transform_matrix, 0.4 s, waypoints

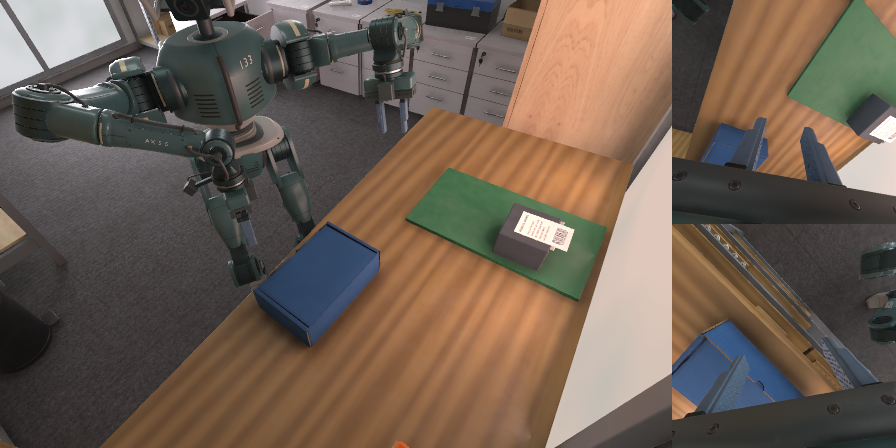R 452 -89 947, 18 -1 -98, -98 6 -18, 85. L 416 321 1063, 28 0 -96, 68 71 19, 40. Base. Camera 1081 -123 1587, -63 26 -74, 43 90 -6
right matrix: -0.064 -0.982 0.177 0.452 -0.998 0.063 -0.007 -0.089 -0.004 -0.177 -0.984 0.947; gripper: 0.085
left matrix: -0.680 0.679 0.277 0.416 0.706 0.708 -0.003 0.321 -0.199 0.194 -0.961 1.063; gripper: 0.040
base: 0.000 0.000 0.000

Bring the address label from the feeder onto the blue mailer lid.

right matrix: -0.064 -0.982 0.176 0.452 -0.998 0.063 -0.008 -0.088 -0.003 -0.176 -0.984 0.947
left matrix: -0.679 0.679 0.278 0.417 0.706 0.708 -0.003 0.321 -0.199 0.194 -0.961 1.063
base: -0.017 0.070 -0.184
